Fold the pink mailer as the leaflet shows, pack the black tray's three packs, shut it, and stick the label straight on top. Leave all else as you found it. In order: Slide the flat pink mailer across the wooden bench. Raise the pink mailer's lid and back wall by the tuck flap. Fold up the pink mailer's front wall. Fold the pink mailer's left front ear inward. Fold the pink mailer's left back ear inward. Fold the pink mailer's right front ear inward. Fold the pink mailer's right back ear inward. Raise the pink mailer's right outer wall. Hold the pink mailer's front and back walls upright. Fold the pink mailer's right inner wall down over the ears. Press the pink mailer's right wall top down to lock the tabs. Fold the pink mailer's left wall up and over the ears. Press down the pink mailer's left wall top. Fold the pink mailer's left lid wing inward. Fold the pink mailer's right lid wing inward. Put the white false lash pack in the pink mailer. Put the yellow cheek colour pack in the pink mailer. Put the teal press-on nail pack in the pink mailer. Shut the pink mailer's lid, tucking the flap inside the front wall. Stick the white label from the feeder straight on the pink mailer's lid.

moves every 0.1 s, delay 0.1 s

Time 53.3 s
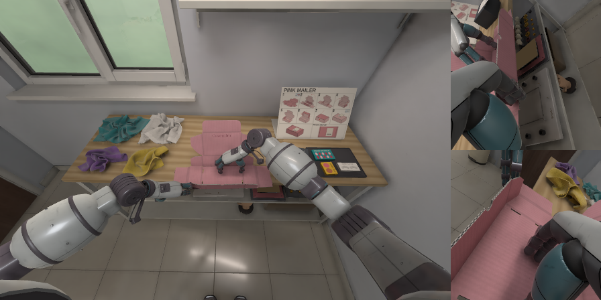C550 R505681368500600500400500501083t521507654i529611655m506609654e598631283 L439679333484594529406494466119t522514651i529376655m507370655e349609226 E501550

L509493531491499497500
L514492533489499496500
L518492532488499496500m499499499
L525494523486499496500m499498499
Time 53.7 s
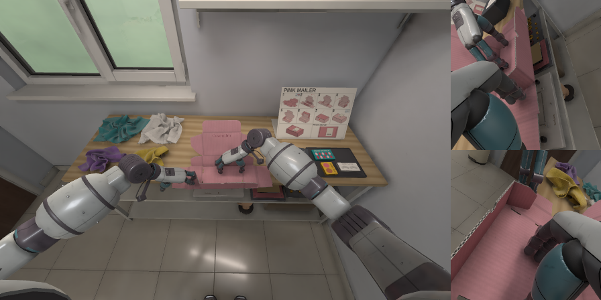C550 R505681368500600500400500501083t521506654i529611655m506609654e598631283 L443676345489598517406495466119t522514651i529376655m506371655e354614239 E501550

L530498511486499495500
L528502498490499496500
L523506489494499498500i501494498
L517507484i501492498m501500501
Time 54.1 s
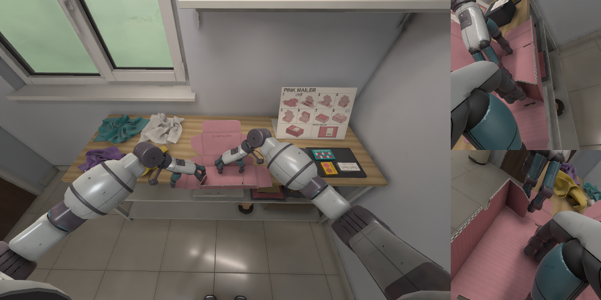C550 R505681368500600500400500501083t521506654i529611655m506609654e598631283 L454675347494600500406495466119t522514651i529376655m505369654e363620252 E501550

L511508484i501491497
L506506490i501492497m501501500
L500501499m500501500
L487491515502501501500
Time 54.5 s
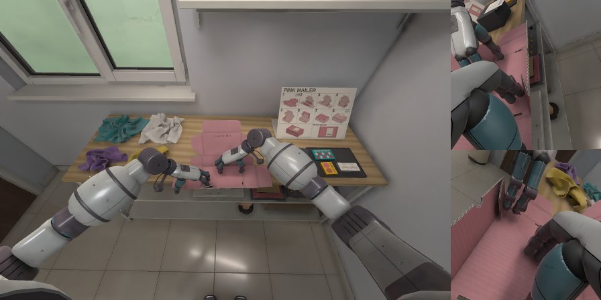C550 R505681368500600500400500501083t521506654i529611655m506609654e598631283 L459677341495600499406495465119t522514651i530368652m506370654e365622250 E501550

L473483526504500501500i501500500
L463483523503495500500i500502501
L461490512500491497500i500503501
L468496505496488495500i499503501
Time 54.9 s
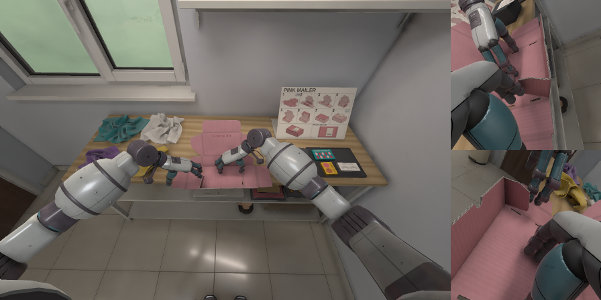C550 R505681368500600500400500501083t521506654i529611655m506609654e598631283 L447671349494600503408496461119t522514651i530367652m506370655e360617250 E501550

L478499505492486493500
L486501506490485492500
L488502508489485491500e502504494
L488502511489486491500
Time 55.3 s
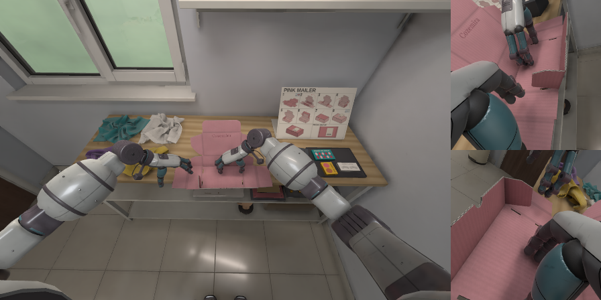C550 R505681368500600500400500501083t521506654i529611655m506609654e598631283 L439670350506599492417500444119t522514651i530370653m506370655e356614246 E501550

L488503514490486491500
L488505518491485491500
L489506521491485491500
L490506526491485490500
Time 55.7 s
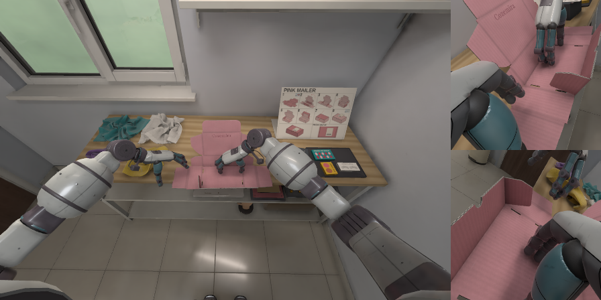C550 R505681369500600500400500501083t521506654i529611655m506609654e598631283 L435671355523595480431502427119t522514651i530370653m506370655e358617245 E501550

L490507529492485490500
L490509530492485490500
L491507528493486491500
L495505518495491495500
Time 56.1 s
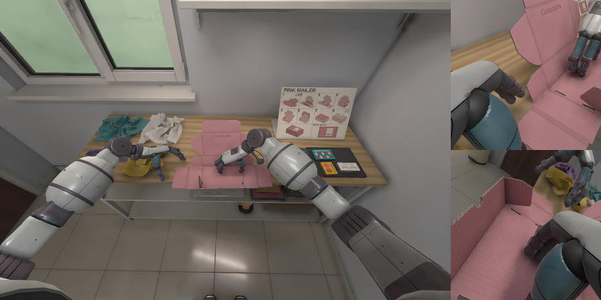C550 R505681369500600500400500501083t521506654i529611655m506609654e598631283 L431673366542588476449501414119t522514651i530370653m506370655e363621249 E501550

L498503507
hold
hold
hold
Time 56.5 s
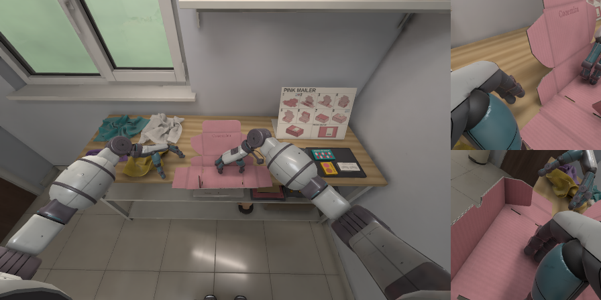C550 R505681369500600500400500501083t521506654i529611655m506609654e598631283 L430673369545586476453500412119t522514651i529370653m506370655e365622251 E501550

hold
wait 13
L508510507
L516518512
L525517510
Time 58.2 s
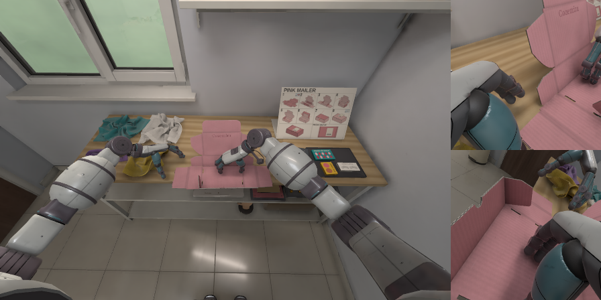C550 R505681369500600500400500501083t521506654i529611655m506609654e598631283 L431674370545586476453500412119t522514651i529370653m506370655e366623252 E501550

L527508503501501500500
L520498489502502502500
L510493476502504504500
L506492472505507507500
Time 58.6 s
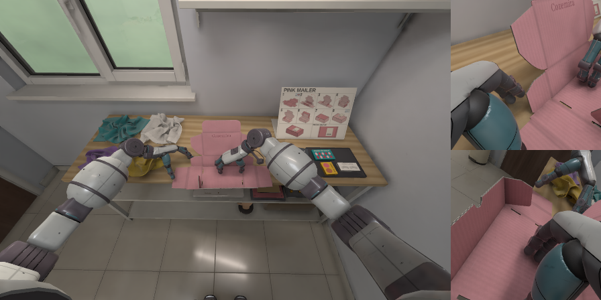C550 R505681368500600500400500501083t521506654i529611655m506609654e598631283 L441678370544587476452500412119t522514651i529370653m506370655e370626253 E501550

L508495475507510510500
L510498483508511512500i501501501
L511498490508511512500
L514500494508512511500
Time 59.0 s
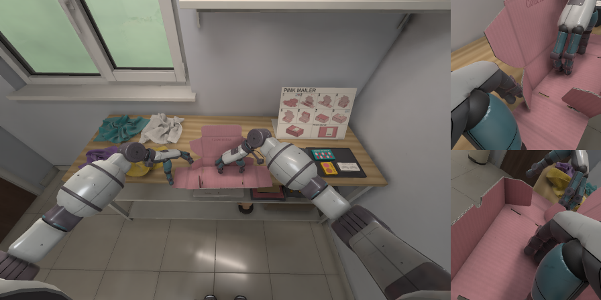C550 R505681369500600500400500501083t521506654i529611655m506609654e598631283 L443675360529594481442501419119t522514651i529369653m506370655e365623248 E501550

L516501496509512511500i501501500
L517502499510513510500
L519502501510513509500i502498499
L522503502510513509500i502494498
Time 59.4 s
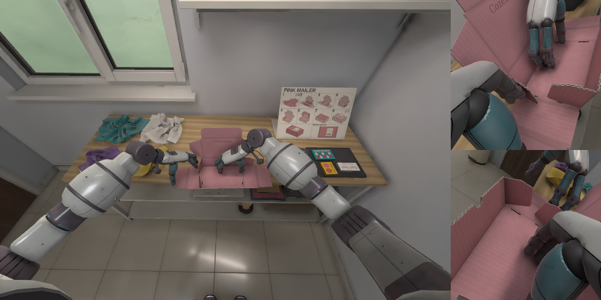C550 R505681369500600500400500501083t521506654i529611655m506609654e598631283 L449675358510599490429501430119t522514651i529375655m506370655e365622251 E501550

L523505502510513508500i502492498
L521508504510514507500i500493498
L516509508511514507500i499497499
L510510513511514507500m501498499
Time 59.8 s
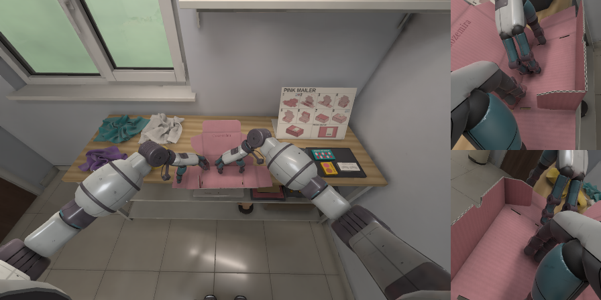C550 R505681369500600500400500501083t521506654i529611655m506609654e598631283 L457677360498600505417501445119t522514651i531370653m505371655e368624255 E501550

L505509516510512506500m501497499
L502506513506507503500
hold
hold
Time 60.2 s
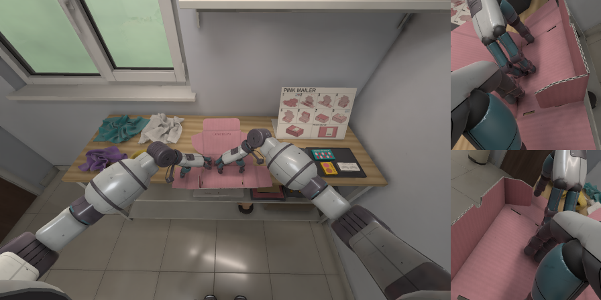C550 R505681369500600500400500501083t521506654i529611655m506609654e598631283 L460679365491598519409500459119t522514651i530370653m507371654e371624259 E501550

L500502501500500500500m499497500
hold
Lm498497500
hold
